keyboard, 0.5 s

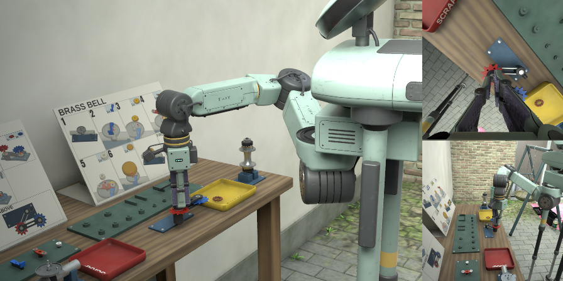R -102 596 1393, 1 100 0, -12 0 99, 6. Camera 675, -1 30 95, 100 4 0

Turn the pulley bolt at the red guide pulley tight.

> a3 s6 e63 x6
